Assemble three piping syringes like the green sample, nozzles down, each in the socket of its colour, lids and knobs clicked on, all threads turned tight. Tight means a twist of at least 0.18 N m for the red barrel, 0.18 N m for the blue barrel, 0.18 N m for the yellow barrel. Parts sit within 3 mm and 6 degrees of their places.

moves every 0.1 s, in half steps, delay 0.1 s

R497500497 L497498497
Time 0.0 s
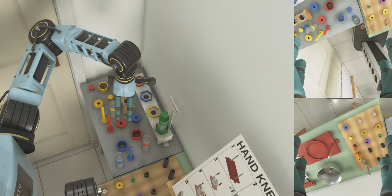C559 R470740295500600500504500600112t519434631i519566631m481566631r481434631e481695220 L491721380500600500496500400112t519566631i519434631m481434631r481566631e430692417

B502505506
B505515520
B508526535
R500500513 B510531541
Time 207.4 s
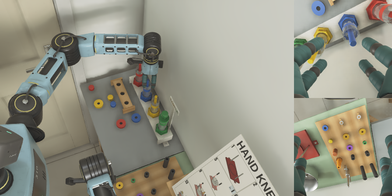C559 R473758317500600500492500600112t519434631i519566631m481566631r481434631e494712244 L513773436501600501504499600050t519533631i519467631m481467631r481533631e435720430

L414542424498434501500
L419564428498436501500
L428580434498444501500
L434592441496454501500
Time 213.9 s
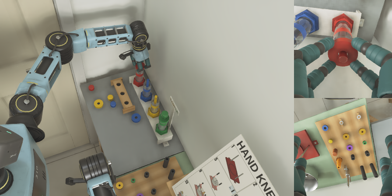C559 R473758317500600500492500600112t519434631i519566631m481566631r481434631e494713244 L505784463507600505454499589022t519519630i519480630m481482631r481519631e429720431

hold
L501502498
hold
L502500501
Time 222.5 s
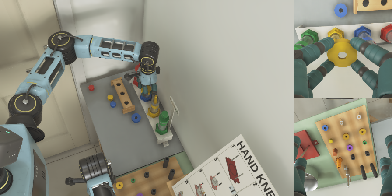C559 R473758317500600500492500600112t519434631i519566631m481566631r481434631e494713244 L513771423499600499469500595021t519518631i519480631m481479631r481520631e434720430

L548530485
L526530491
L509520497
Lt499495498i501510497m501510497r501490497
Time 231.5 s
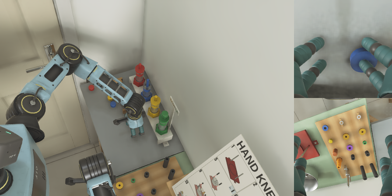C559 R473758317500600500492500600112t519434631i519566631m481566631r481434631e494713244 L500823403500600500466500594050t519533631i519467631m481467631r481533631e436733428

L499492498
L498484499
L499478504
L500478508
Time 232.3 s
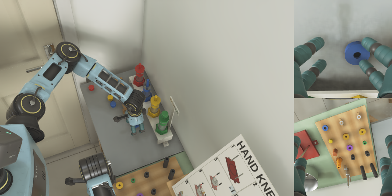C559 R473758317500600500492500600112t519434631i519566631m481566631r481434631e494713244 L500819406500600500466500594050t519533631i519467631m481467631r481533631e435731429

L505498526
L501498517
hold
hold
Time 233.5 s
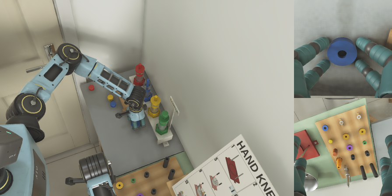C559 R473758317500600500492500600112t519434631i519566631m481566631r481434631e494713244 L501825412500600500462500593035t519525631i519474631m481473631r481527631e435733428

Lt500495500i500506500m500505500r500495500
Lt500495500i500506500m500505500r500495500
Lt500499500i500501500m500504500r500495500
Lt500498499i500502499m500501500r500499500
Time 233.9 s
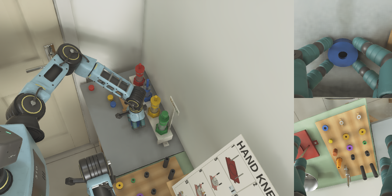C559 R473758317500600500492500600112t519434631i519566631m481566631r481434631e494713244 L501825412500600500462500593026t519520632i519478632m481478631r481522631e436733428

Lt500495498i500508497m500505498r500494498
Lt500492498i500513496m500510497r500489497
L499496498i500511497m500509497r500491497
L499488498t499494498r500491497
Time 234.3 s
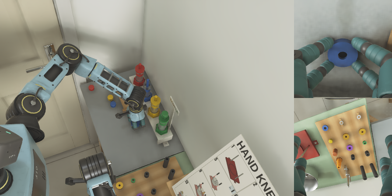C559 R473758317500600500492500600112t519434631i519566631m481566631r481434631e494713244 L501825412500600500462500593023t519519631i519480631m481479631r481520631e436733428

L498474499
L500448500
L499424502
L502402507
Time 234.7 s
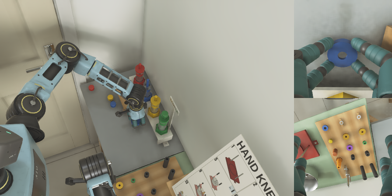C559 R473758317500600500492500600112t519434631i519566631m481566631r481434631e494713244 L501819413500600500462500593022t519518631i519480631m481479631r481520631e434731429

L504388514t500494498i500512496m500511497r500490497
L506380521t500493498i500514496m500512496r500489496
L510380528i500514495m500513496r500488496
L514382536
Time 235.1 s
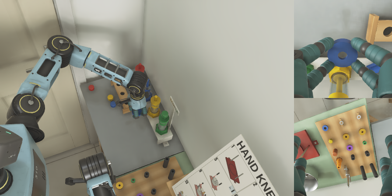C559 R473758317500600500492500600112t519434631i519566631m481566631r481434631e494713244 L502800415501600500462500593022t519518630i519480631m481480630r481520631e430725431

L518386545m500512496
L523392555i500513496
L528400567
L533420577
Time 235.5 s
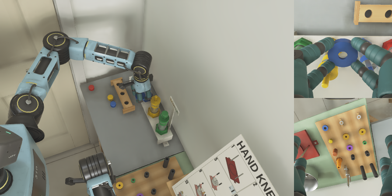C559 R473758317500600500492500600112t519434631i519566631m481566631r481434631e494713244 L506781424500600500462500593022t519518631i519481631m481480630r481520631e429721431

L535442584e543494490
L531478576e541494489
L523508561e534500489
L514524538
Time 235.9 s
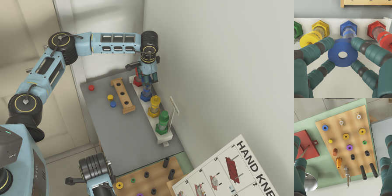C559 R473758317500600500492500600112t519434631i519566631m481566631r481434631e494713244 L512772438500600499462501593022t519518631i519481631m481480630r481520631e435720430

L505528518
L500520506
Lt499495499i500509497m500507498r500492498
hold
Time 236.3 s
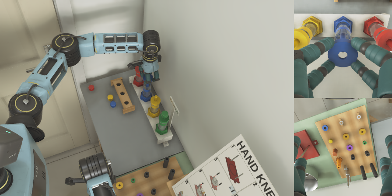C559 R473758317500600500492500600112t519434631i519566631m481566631r481434631e494713244 L513777442500600499462500593022t519518631i519481631m481480630r481520631e437721429

L499500498
hold
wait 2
L497500497
L497508497
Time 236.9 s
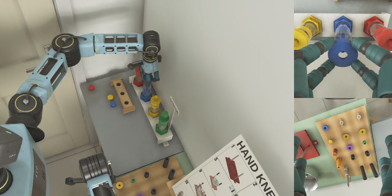C559 R473758317500600500492500600112t519434631i519566631m481566631r481434631e494713244 L513777442500600500462500593022t519519631i519481631m481480630r481520631e437721429

L497516497
L499520498
L499522498501500498500
L497524497505500491500
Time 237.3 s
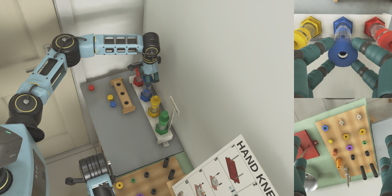C559 R473758317500600500492500600112t519434631i519566631m481566631r481434631e494713244 L513780442500600500462500593022t519519631i519481631m481480630r481520631e437722429

L493526496507500483500
L489524495509500478500
L489518495509500478500t500494498m500508498r500490497
L491512495505500483500t500493498i500511497m500509497r500489496
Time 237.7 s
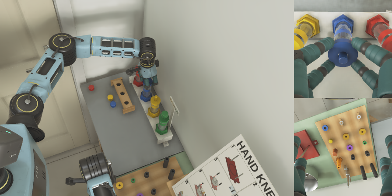C559 R473758317500600500492500600112t519434631i519566631m481566631r481434631e494713244 L513784442508600503462500593022t519519631i519481631m481480630r481520631e433722431

L495506496t500495498i500509497m500507498r500491497
L499502498
L502500499
hold
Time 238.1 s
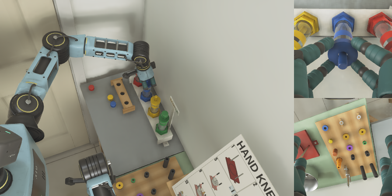C559 R473758317500600500492500600112t519434631i519566631m481566631r481434631e494713244 L512786441515599506462500593022t519518631i519480631m481480630r481520631e428721432

L502498501499500502500
L502500501498500508500
L502502499495500517500
L502504499492500520500
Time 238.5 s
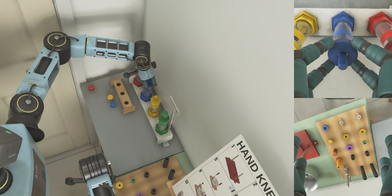C559 R473758317500600500492500600112t519434631i519566631m481566631r481434631e494713244 L513787442513599505462500593022t519518630i519480631m481480630r481520631e430722431

L502504499491500522500
L501502498495500515500
hold
hold
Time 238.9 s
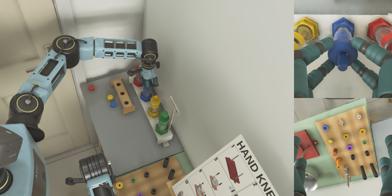C559 R473758317500600500492500600112t519434631i519566631m481566631r481434631e494713244 L513788442501600500462500593022t519518630i519480631m481480630r481520631e437724429

hold
hold
Lt499494499i500511497m500510497r500490497
L499502498t499489497i500518494m500516494r500483494
L499506498t499488496i500520492m500519493r500481492
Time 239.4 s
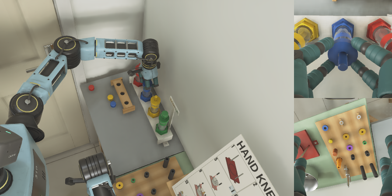C559 R473758317500600500492500600112t519434631i519566631m481566631r481434631e494713244 L513788442500600500462500593022t519518631i519480631m481480630r481520631e438724429

L497508497i500520492r500481492
L496508499
L498510499t499487495i500521491m500520492r500480492
L498514499t499486494i500524489m500522490r500478490
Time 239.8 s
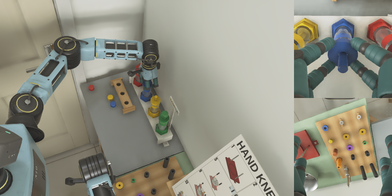C559 R473758317500600500492500600112t519434631i519566631m481566631r481434631e494713244 L513788442501600500462500593020t519518631i519481631m481481630r481519630e438724429

L499514498499500502500t499484493i500526488m500525488r500475488
Lt499483493i500527487m500526487r500474487
Lm500525488
hold
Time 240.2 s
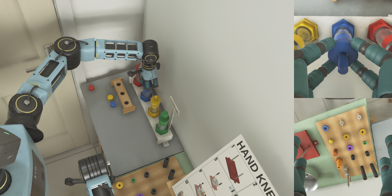C559 R473758316500600500492500600112t519434631i519566631m481566631r481434631e494713244 L513789442500600500462500593019t519518630i519482630m481482630r481518630e438724428

hold
L498510499t500491497i500514495m500513495r500486495
L498508499t499500500i500499500m500500499r500500501
L498504499t500502500i500498500m500498500r500502500
Lt500504500i500497500m500496500r500503500
Lt500509500i500492500m500491501r500508500
L499498498t499511500i500490500m500489501r500510500
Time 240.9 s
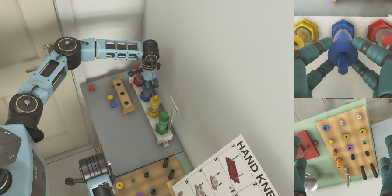C559 R473758317500600500492500600112t519434631i519566631m481566631r481434631e494713244 L513789442500600500462500593025t520520630i519479631m481479630r481521630e438724428

L497482497i500491500m500492501
L495462496t499503501i500496501m500497501r500503501
L490434499i500500501
L479410502500502500500i500501500
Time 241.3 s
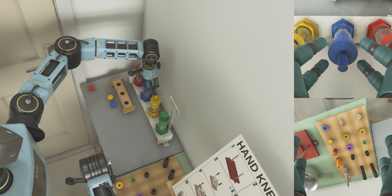C559 R473758317500600500492500600112t519434631i519566631m481566631r481434631e494713244 L513787442500600500462500593045t519531630i519469631m481470631r481530631e438724429

L455404510500506500500
L428412518500510500500
L400446526500518500500
L383482529499524502500
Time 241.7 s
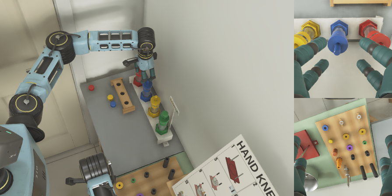C559 R473758317500600500492500600112t519434631i519566631m481566631r481434631e494713244 L507772443501600500465500594043t518530631i519471631m481470631r481529631e430719431

L374514531499528502500
L373532533499528502500
L376546531499528502500e398478492
L381558529499528502500e410478486
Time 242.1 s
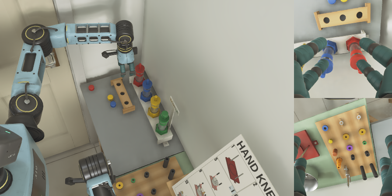C559 R473758317500600500492500600112t519434631i519566631m481566631r481434631e494713244 L487772449501600501480499598043t518530631i519471631m481470631r481529631e411714433

L390570525498526501500e425482484
L396582525499524502500e440484484
L407594524499518502500
L418602521500514500500
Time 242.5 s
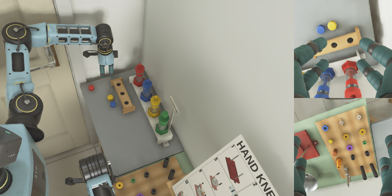C559 R473758317500600500492500600112t519434631i519566631m481566631r481434631e494713244 L467784454500600500496500600043t518530631i519471631m481470631r481529631e396710430

L433608515500510500500
L446610513500508500500
L462602507
L475588505
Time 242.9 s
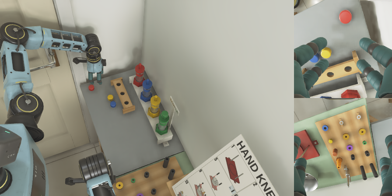C559 R473758317500600500492500600112t519434631i519566631m481566631r481434631e494713244 L455803458500600499503501600043t518530631i519471631m481470631r481529631e394710429

L487568500
L492548500
L496526499
hold
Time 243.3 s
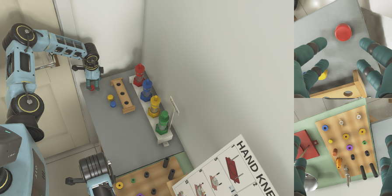C559 R473758317500600500492500600112t519434631i519566631m481566631r481434631e494713244 L452817458500600499504501600043t518530631i519471631m481470631r481529631e399712431

hold
hold
L499512498502502501500t500494500i500506500m500506500r500493500
L499526498t500498499i500502500m500502499r500497499
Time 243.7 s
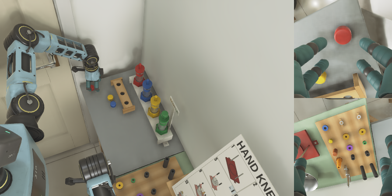C559 R473758317500600500492500600112t519434631i519566631m481566631r481434631e494713244 L452818459500600500504500600043t518530631i519471631m481470631r481529631e400713431

L499532498t500498499i500503500m500503499r500496499
L499528498t500495500i500505500m500505500r500494500
L499518498t500496500m500504500r500495500
Lt500496500i500505500m500504500r500496500
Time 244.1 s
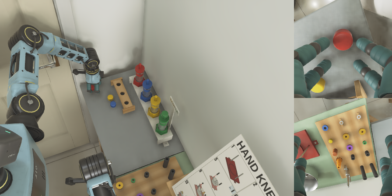C559 R473758317500600500492500600112t519434631i519566631m481566631r481434631e494713244 L452824458500600500505500600033t518524631i519476631m481475631r481523631e403715432

L497502497t500496500i500505500m500504500r500496500
Lt500496500m500504500
Lt500496500m500504500
Lt500500499m500501500
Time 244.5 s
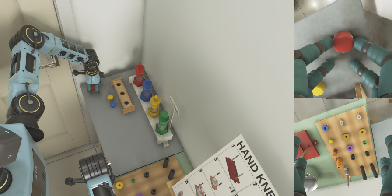C559 R473758317500600500492500600112t519434631i519566631m481566631r481434631e494713244 L451825458500600500505500600025t518520631i519479631m481480631r481518631e404715432

hold
Li500503499r500499499
Lt500498500i500504499m500501500r500498499
Li500503499
L501488498
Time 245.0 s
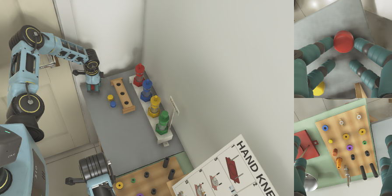C559 R473758317500600500492500600112t519434631i519566631m481566631r481434631e494713244 L451825458500600500505500600025t518522630i519480631m481481631r481517630e404715432

L501472498
L503446497500502500500e468492495
L507422498e459484490
L520402498501506498500e461484490
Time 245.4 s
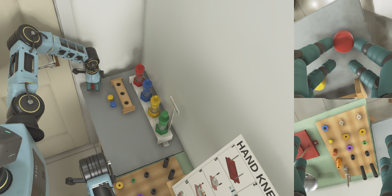C559 R473758317500600500492500600112t519434631i519566631m481566631r481434631e494713244 L452820458500600500505500600025t518521631i519480631m481482631r481517630e401714431

L530388497500510500500
L545384497500518500500
L557388496500524500500
L570394498500532500500
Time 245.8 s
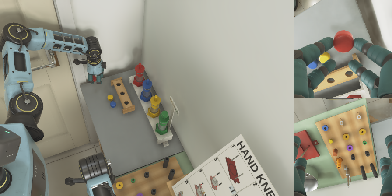C559 R473758317500600500492500600112t519434631i519566631m481566631r481434631e494712244 L457802458500600501511499599025t518521631i519480631m481482631r481516630e395711430

L582402498498542499500
L592412499499550502500
L601422497499558502500
L607434497500564500500
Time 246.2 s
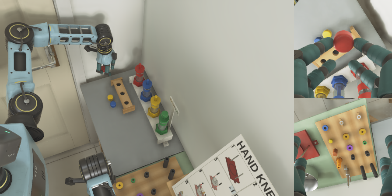C559 R473758317500600500492500600112t519434631i519566631m481566631r481434631e494712244 L470785459500600500533500594025t518521631i519480631m481482631r481516630e401711431

L614444497500568500500
L616458497500566500500
L614470495502562499500
L602486495502550499500
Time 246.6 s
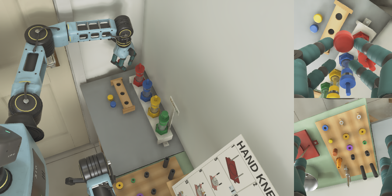C559 R473758317500600500492500600112t519434631i519566631m481566631r481434631e494712244 L490775459499600500567501574025t518521631i519480631m481482631r481516630e418716433

L585500496502538499500
L557512496502522499500
L534520498502512499500
L513516498
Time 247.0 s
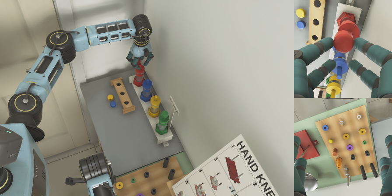C559 R473758317500600500492500600112t519434631i519566631m481566631r481434631e494712244 L505774459499600500583501555025t518521631i519480631m481482631r481516630e434719430

L503508497
hold
hold
hold
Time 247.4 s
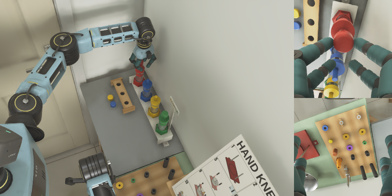C559 R473758317500600500492500600112t519434631i519566631m481566631r481434631e494712244 L507777459500600500585500553025t518521631i519480631m481482631r481516630e436720430

L499500498
L499504498
L499506498
L499508498
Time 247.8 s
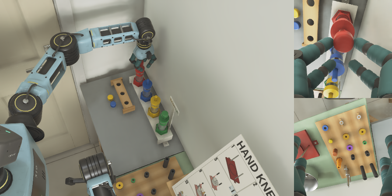C559 R473758317500600500492500600112t519434631i519566631m481566631r481434631e494712244 L508777459500600501585500553025t518521631i519480631m481482631r481516630e436720430

L497508497
L497508497
L496506499
hold
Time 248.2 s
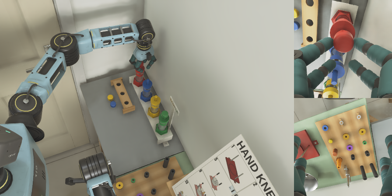C559 R473758317500600500492500600112t519434631i519566631m481566631r481434631e494712244 L508779459500600501585500553025t518521631i519480631m481482631r481516630e436721430

hold
hold
L499498498498502499500
Lt500499500i500501500
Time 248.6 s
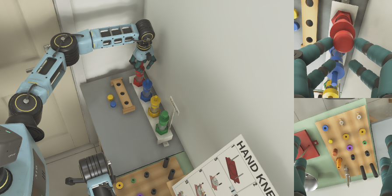C559 R473758317500600500492500600112t519434631i519566631m481566631r481434631e494712244 L507780459500600500585500553025t518521631i519480631m481482631r481516630e436721430

Lt500501500i500499500m500499500r500501500
Lt500503500i500497500m500496500r500504500
L497496497t500505500i500495500m500495500r500505500
L497494497t500503500
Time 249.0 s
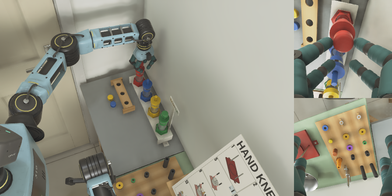C559 R473758317500600500492500600112t519434631i519566631m481566631r481434631e494712244 L508780459500600500585500553029t518523631i519478631m481480631r481518630e436721429

L497480497m500496500r500505500
L497468497i500498500m500497500r500505501
L490464493t500501500
L481470486m500498500
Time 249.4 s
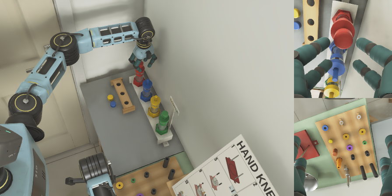C559 R473758317500600500492500600112t519434631i519566631m481566631r481434631e494712244 L507776459500600500585500553035t518525631i519474631m481475631r481524631e436720430

L470482481500498500500
L466494479r500501500
L474504484
L486512490500500500500
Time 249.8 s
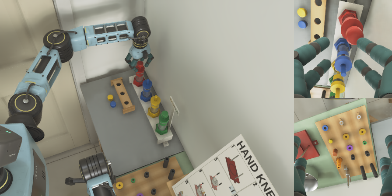C559 R473758317500600500492500600112t519434631i519566631m481566631r481434631e494712244 L503774456500600500585500553036t518526631i519474631m481474631r481525631e431719431

L493518494
L497522497
L499522498
L497524497
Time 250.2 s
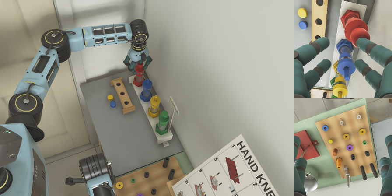C559 R473758317500600500492500600112t519434631i519566631m481566631r481434631e494712244 L502777455501600500585499553036t518526630i519474631m481474631r481526631e429719432

L496524499
hold
Lt500501502
hold
